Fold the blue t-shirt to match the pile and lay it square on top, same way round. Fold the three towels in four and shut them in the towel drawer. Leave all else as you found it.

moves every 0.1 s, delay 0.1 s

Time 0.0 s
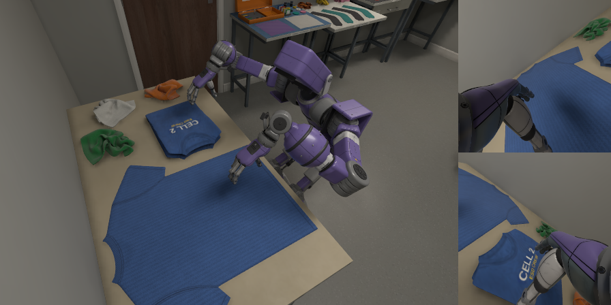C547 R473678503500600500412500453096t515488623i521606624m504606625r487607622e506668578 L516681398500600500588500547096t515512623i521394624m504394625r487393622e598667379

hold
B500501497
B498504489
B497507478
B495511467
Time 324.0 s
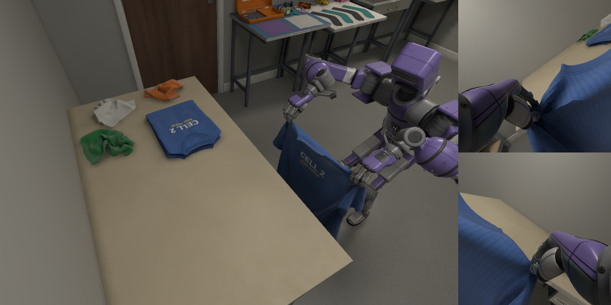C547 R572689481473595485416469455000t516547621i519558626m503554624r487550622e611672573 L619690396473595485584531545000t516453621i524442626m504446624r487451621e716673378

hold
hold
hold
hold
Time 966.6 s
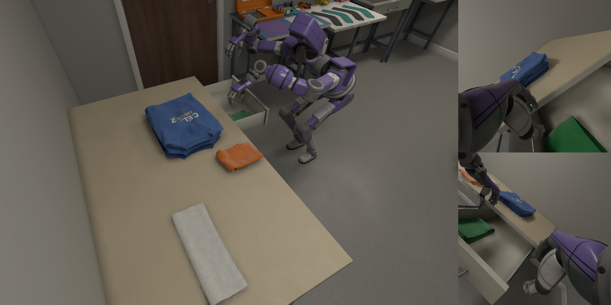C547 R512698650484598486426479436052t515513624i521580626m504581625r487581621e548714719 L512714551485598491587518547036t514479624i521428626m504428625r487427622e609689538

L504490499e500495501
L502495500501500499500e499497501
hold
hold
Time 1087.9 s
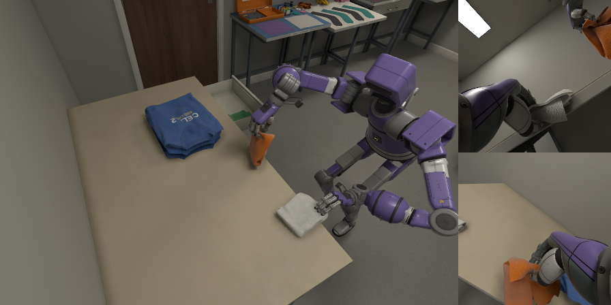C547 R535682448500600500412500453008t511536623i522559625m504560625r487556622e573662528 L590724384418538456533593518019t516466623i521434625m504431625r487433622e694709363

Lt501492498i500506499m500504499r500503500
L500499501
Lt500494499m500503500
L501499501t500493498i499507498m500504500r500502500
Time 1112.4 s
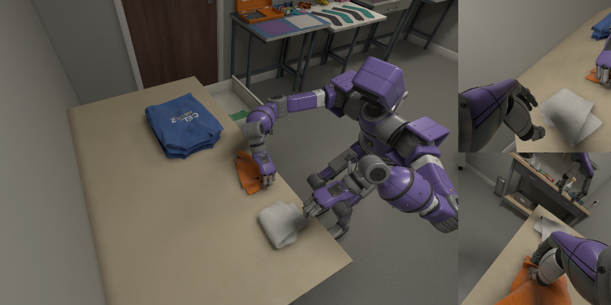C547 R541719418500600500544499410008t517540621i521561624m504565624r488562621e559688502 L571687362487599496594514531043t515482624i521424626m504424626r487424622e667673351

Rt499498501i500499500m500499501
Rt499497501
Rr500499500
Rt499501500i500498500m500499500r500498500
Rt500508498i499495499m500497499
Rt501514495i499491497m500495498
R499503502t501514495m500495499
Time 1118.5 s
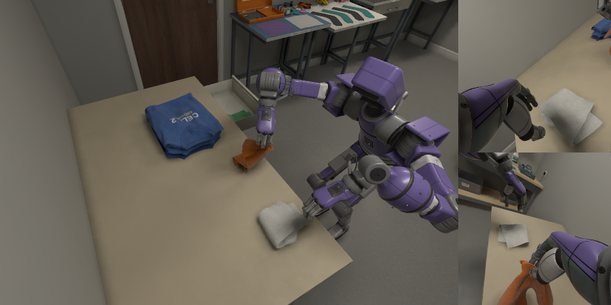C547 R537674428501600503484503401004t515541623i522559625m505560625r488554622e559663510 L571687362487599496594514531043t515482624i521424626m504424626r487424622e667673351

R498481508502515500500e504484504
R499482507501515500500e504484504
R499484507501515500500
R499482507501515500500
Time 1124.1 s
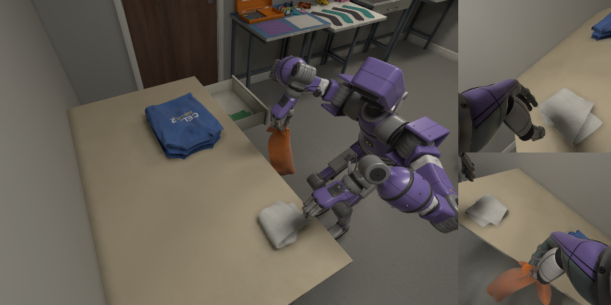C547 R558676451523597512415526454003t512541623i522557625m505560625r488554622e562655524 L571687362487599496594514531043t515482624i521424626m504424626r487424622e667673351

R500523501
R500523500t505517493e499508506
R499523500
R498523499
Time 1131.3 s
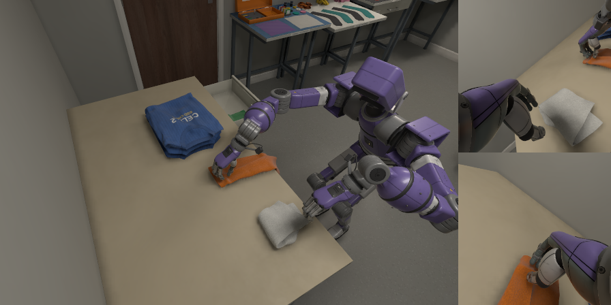C547 R498714419497600498412496452019t515530624i521564625m504564625r488564622e560676496 L571687362487599496594514531043t515482624i521424626m504424626r487424622e667673351

R499497500499500501500t500498500i500503500m500503500r500503500
R499495499499500502500t500493500i500507500m500507500r500507500
R499494500t500497500i500503500m500503500r500503500
R500490502499500502500t500494500i500506500m500506500r500506500e499492505
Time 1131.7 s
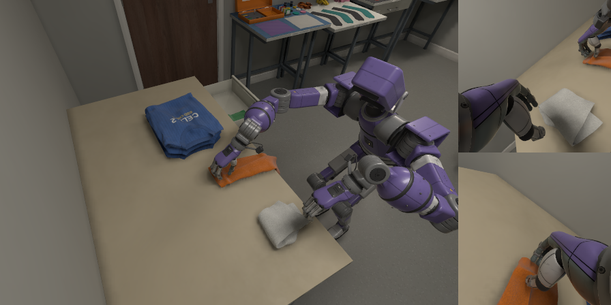C547 R498713419495600497412494453032t515524624i521570625m504570625r488571622e560676497 L571687362487599496594514531043t515482624i521424626m504424626r487424622e667673351

R501485505499500502500t500497500i500503500m500503500r500503500
R501482509499500502500t500497500i500503500m500503500r500503500
R502481510499500502500t500498500r500502500
R502480512499500502500
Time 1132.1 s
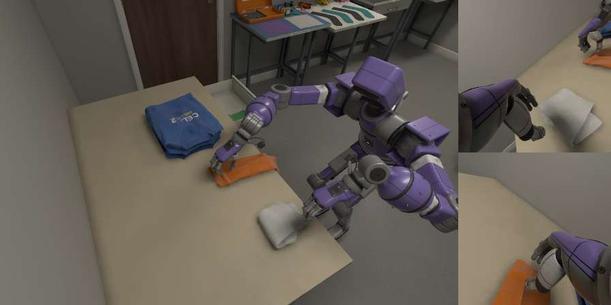C547 R498706421492600495412491453040t515520624i521574625m504575625r488575622e559673500 L571687362487599496594514531043t515482624i521424626m504424626r487424622e667673351

R502480513
R502480513499500501500
R503481513t500499500i500501500m500501500
R503481513499500501500
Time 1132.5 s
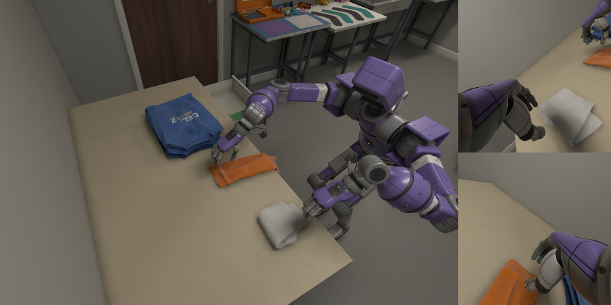C547 R499698426490599494413488453041t515519624i521575625m504575625r488576622e559670506 L571687362487599496594514531043t515482624i521424626m504424626r487424622e667673351

R502481513
R502482511
R502486509500500501500r500501500
R502490507
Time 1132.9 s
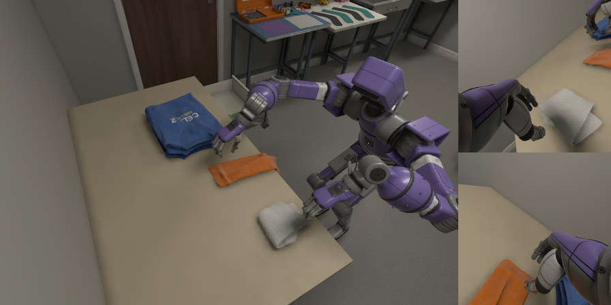C547 R500691431489599493413487453043t515518624i521576625m504576625r488576622e559667511 L571687362487599496594514531043t515482624i521424626m504424626r487424622e667673351

R501492505
R500496503
hold
hold
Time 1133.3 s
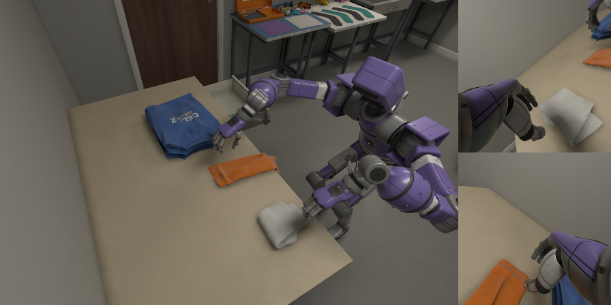C547 R500688433488599493413486453043t515518624i521576625m504576625r488577622e559666513 L571687362487599496594514531043t515482624i521424626m504424626r487424622e667673351

R500500500
B501500500
B508497500
B522493501
B538488501
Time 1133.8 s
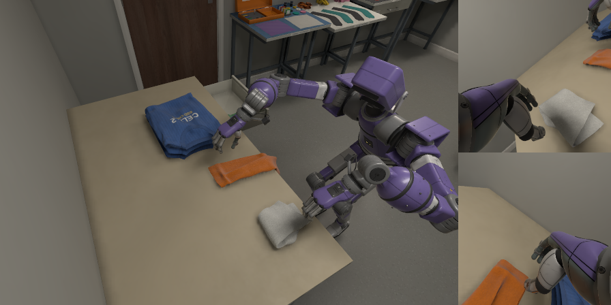C547 R499687433488599493413486453043t515518624i521576625m504576625r488577622e558666513 L570687362486599496594514531043t515482624i521424626m504424626r487424622e666673350

L495503499500500499500 B549485501
B555483501
B555483501
L500500500 B548485501
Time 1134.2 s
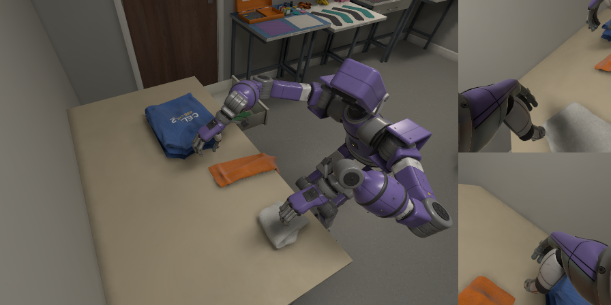C547 R478688428488599493413486453043t515518624i521576625m504576625r488577622e539666509 L549687357487599496594514532043t515482624i521424626m504424626r487424622e647673347

B538489501
B522494501
hold
hold
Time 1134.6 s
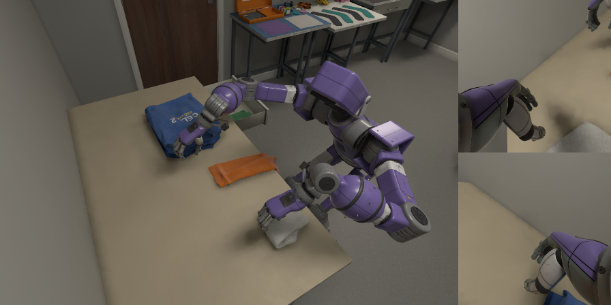C547 R463689424489599493413487452043t515518624i521576625m504576625r488577622e522666505 L535688354487599496594513532043t515482624i521424626m504424626r487424622e631673343

hold
hold
hold
hold
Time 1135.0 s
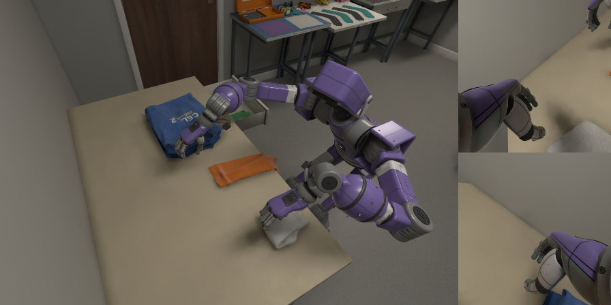C547 R465688425488599493413486452043t515518624i521576625m504576625r488577622e523666505 L536687354487599496594514532043t515482624i521424626m504424626r487424622e632673343

hold
R502500501500498500500
R504501502500495500500r500499500
R506501503501493500500
R508501504501490499500
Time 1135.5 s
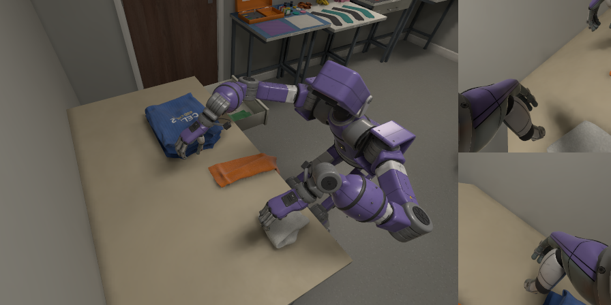C547 R465688425488599493415486450043t515518624i521576625m504576625r488577622e522666506 L536687354487599496594514532043t515482624i521424626m504424626r487424622e632673343

R510502505501487499500
R511503506501485499500
R513504506501484499500t501505500i500498500m500499500
R512504506501484499500t500501500i500499500r500499500
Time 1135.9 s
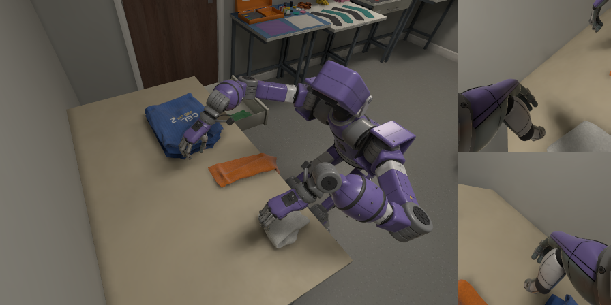C547 R469689427490599493423488438043t515518624i521576625m504576625r488576622e522668511 L536687354487599496594514532043t515482624i521424626m504424626r487424622e631673343

R512505506501484499500t501505500i500497500m500498500
R511506505501484499500t500499500i500499500
R510506504501484499500
R510506504501484499500r500499500
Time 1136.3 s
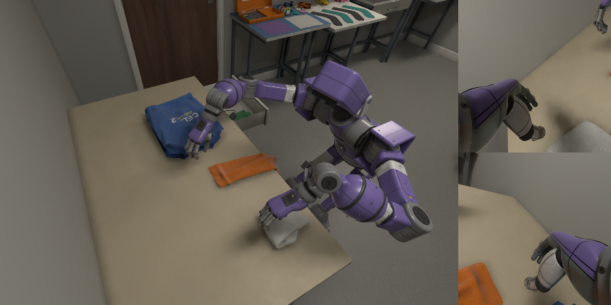C547 R474691429492599492439489422038t515521624i521574625m504574625r488575622e523671516 L536687354487599496594514532043t515482624i521424626m504424626r487424622e631673343

R510507503502484498500
R509508503502484498500e500502501
R508508503501484499500t500505500i500498500m500499500
R507507503501484499500t500501500i500499500r500499500
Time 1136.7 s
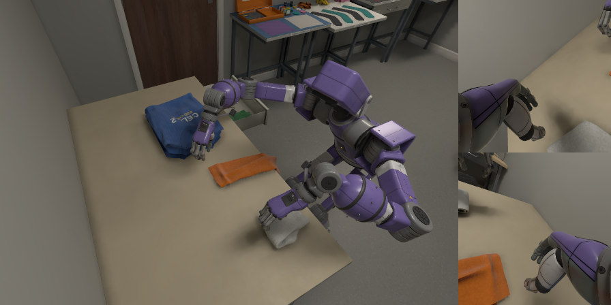C547 R479694431496600493461493408039t515519624i521573625m504574625r488574622e523673517 L536687354487599496594514532043t515482624i521424626m504424626r487424622e631673343

R508508502501484499500t500505500i500498500m500499500
R507508501501484499500t500499500i500501500m500501500
R506509502502484499500m500500501
R506509501502484499500
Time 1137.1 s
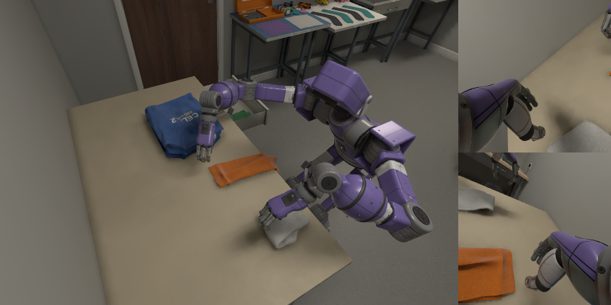C547 R481697432498600494480494402034t515523624i521572625m504573625r488574622e523675516 L536687354487599496594514532043t515482624i521424626m504424626r487424622e631673343

R506510500502484500500m500499500
R506511500501484500500i500501500
R506512500501484500500i500499500
R505513499502485500500
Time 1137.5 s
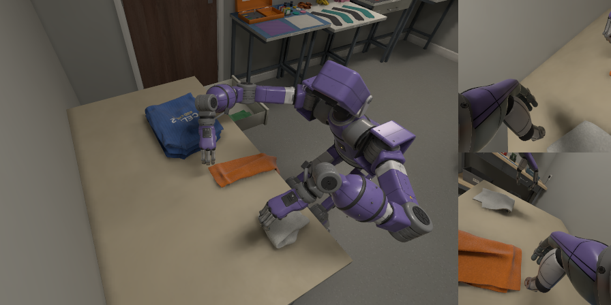C547 R484701432500600496503496400037t515521624i521573625m504573625r488574622e522677513 L536687354487599496594514532043t515482624i521424626m504424626r487424622e631673343

R505513499502485500500
R505514499502484500500r500499500
R503513499501486500500t500504500i500499500m500499500
R503511498501488500500t500501500
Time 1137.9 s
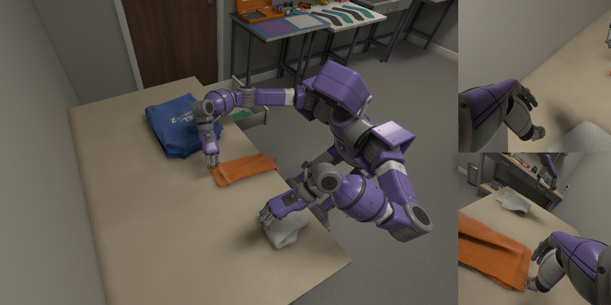C547 R486707432500600498528498404036t515521624i521572625m504573625r488573622e522680508 L536687354487599496594514532043t515482624i521424626m504424626r487424622e631673343

R502507499501492500500e500498493
R502505499501494500500t500498500
R500503500i500501500
hold
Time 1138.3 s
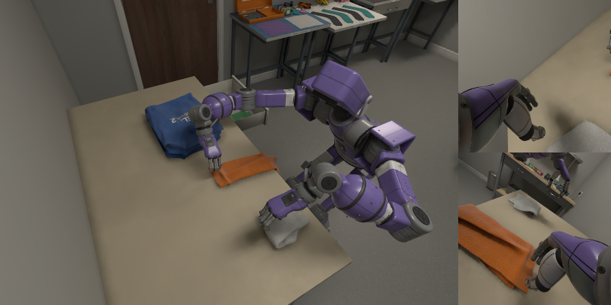C547 R487710431500600500540500408034t515522624i521571625m504572625r488573622e522680504 L536687354487599496594514532043t515482624i521424626m504424626r487424622e631673343

hold
hold
R500502500
R499505500500499501500i500499500
R499509500t500504500m500499500
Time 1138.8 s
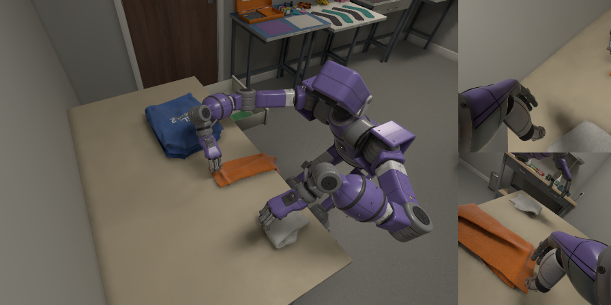C547 R487711431500600500541500409036t515521624i521572625m504572625r488573622e522680504 L536687354487599496594514532043t515482624i521424626m504424626r487424622e631673343

R499511499500499500500t500501500m501500500
R499513500m500501500
R499512500500499500500m500501500
R499511500
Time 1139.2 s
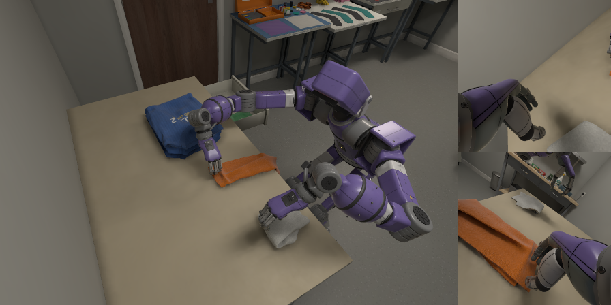C547 R487715431500600500542500409033t515523624i521571625m504572625r488573622e522682504 L536687354487599496594514532043t515482624i521424626m504424626r487424622e631673343

R499507499
Rm500499500
R500501500
hold
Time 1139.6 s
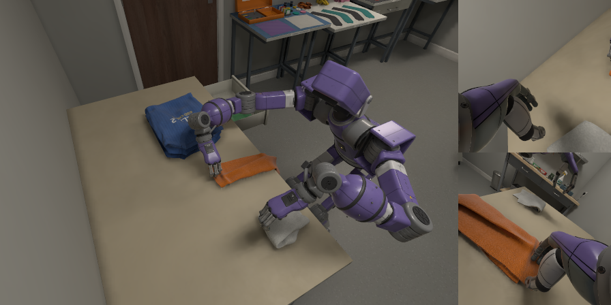C547 R486718431500600500543500410034t515523624i521571625m504572625r488573622e522684504 L536687354487599496594514532043t515482624i521424626m504424626r487424622e631673343

hold
R500501500
R500502500
R500503500
R500503500i500500501
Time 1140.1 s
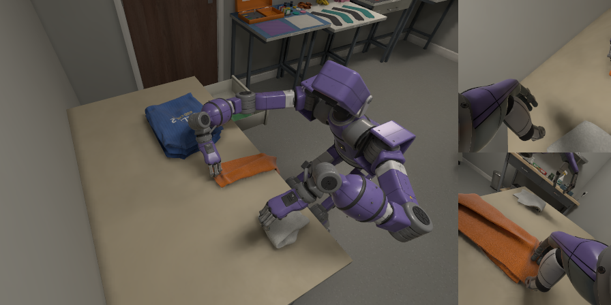C547 R486719431500600500543500410034t515523624i521571625m504571625r488573622e522684504 L536687354487599496594514532043t515482624i521424626m504424626r487424622e631673343

R500503500
R500503500
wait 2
Rt500502500i500497500r500495500
R500503500t501509499i500494499m500498500r500492500
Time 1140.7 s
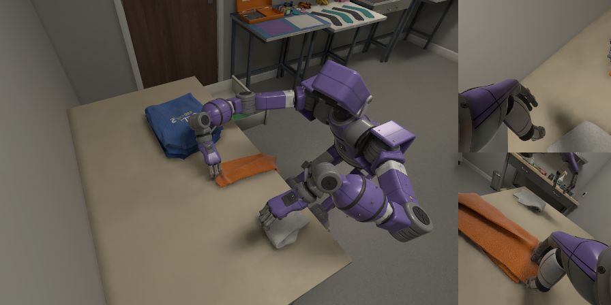C547 R487719431500600500543500410033t515522624i521571626m504571625r488572622e522684504 L536687354487599496594514532043t515482624i521424626m504424626r487424622e631673343

R500503499t501516497i500490498m500495499
R500503499t502520494i499487496m500493498r500496500
R500503499t501516495i499489497m500494498r500496500
Rt501507498m500496500r500496500
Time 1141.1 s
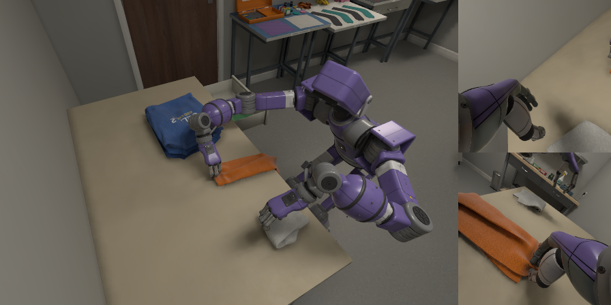C547 R487719431500600500543500410011t516537621i521562624m504566624r488565622e522684504 L536687354487599496594514532043t515482624i521424626m504424626r487424622e631673343

R500502499t500504499i500495499m500497500
R500502499i500495499r500497500
R500502499t500506499i500494499m500497500
R500503498t500505499r500498500
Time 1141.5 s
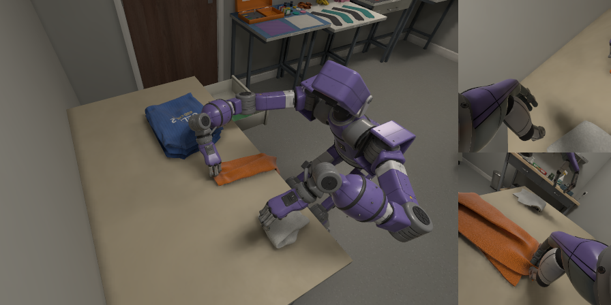C547 R487720430500600500543500410003t516541620i520558623m504561623r488560622e522684503 L536687354487599496594514532043t515482624i521424626m504424626r487424622e631673343

Rt501508497i500492498m500497499r500498500
R501503498t501507498i500493499m500498500r500497500
Rt501510497i500492498m500497500
Rt501511496r500498500
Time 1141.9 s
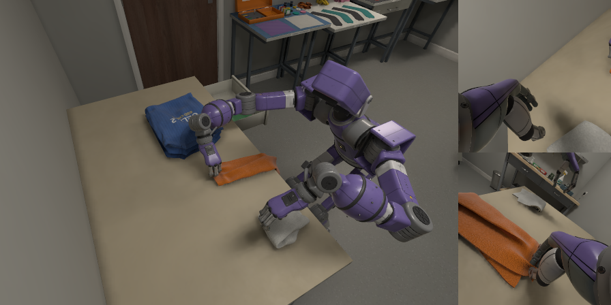C547 R487720430500600500543500410002t516540622i521556624m504558623r488557622e522684503 L536687354487599496594514532043t515482624i521424626m504424626r487424622e631673343

R500503499t501513495i499491497m500497499r500498500
R501503498m500497499r500498500
R501502498
R501503498t501514495i500491497m500496499
R500503498r500499500
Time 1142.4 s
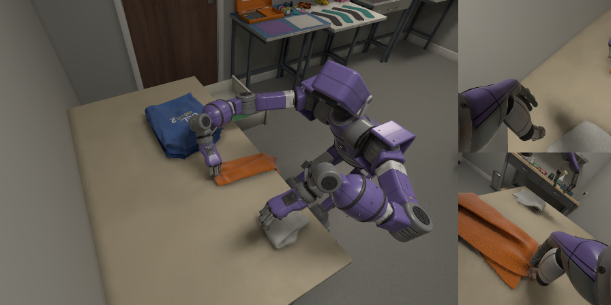C547 R487719429500600500543500410001t516540622i520556624m504558624r488555622e522684503 L536687354487599496594514532043t515482624i521424626m504424626r487424622e631673343

R500503498i500490497
R501502498r500499500
Rt501515494i499490496m501496498r500499500
Ri499490496m501495498r500499500
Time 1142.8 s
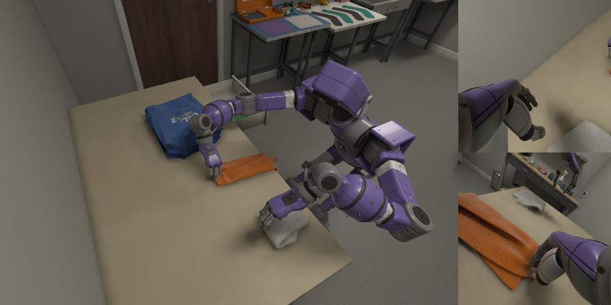C547 R487719429500600500543500410001t516540622i521555625m504557624r488554622e522684502 L536687354487599496594514532043t515482624i521424626m504424626r487424622e631673343

R500503499
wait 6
R500500500
R500498500
R500497499i500489496
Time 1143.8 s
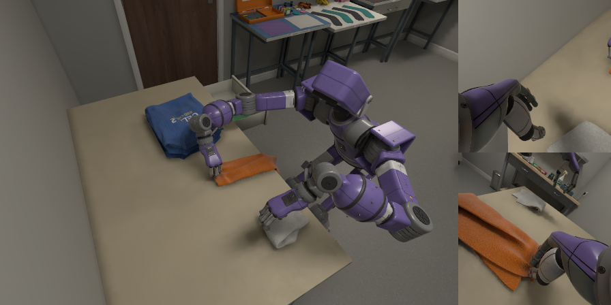C547 R488719429500600500543500410001t516540622i520555625m504557624r488553622e522684502 L536687354487599496594514532043t515482624i521424626m504424626r487424622e631673343

R500496499
R500494500
R500493500t501516494r500499500
R500493500
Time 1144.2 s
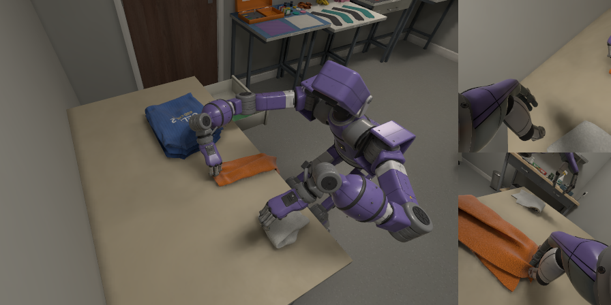C547 R488718428500600500543500410001t516540622i520556625m505557624r488553622e522683502 L536687354487599496594514532043t515482624i521424626m504424626r487424622e631673343

R501494500
R500495500m500495498
Ri500488495
hold
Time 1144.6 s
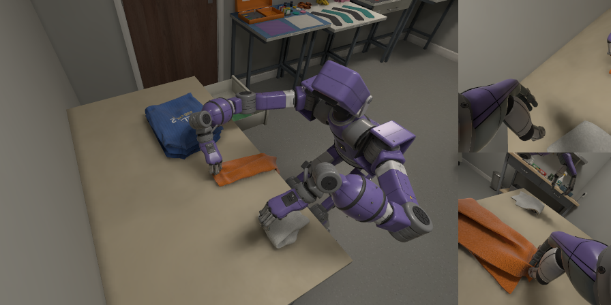C547 R488715429500600500543500410001t516540623i521556625m504557625r488552622e522682502 L536687354487599496594514532043t515482624i521424626m504424626r487424622e631673343

hold
Rt501516494
hold
R501499500m500494498
R502496500r500499500
R503492501500502500500t501516493i498487495
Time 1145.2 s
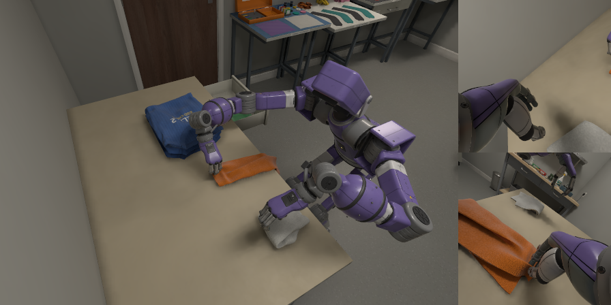C547 R488715428500600500543500410001t517541623i522556625m504557625r488552622e522682502 L536687354487599496594514532043t515482624i521424626m504424626r487424622e631673343

R503489502500503500500
R504486502500503500500
R505483502500503500500
R506481502500504500500
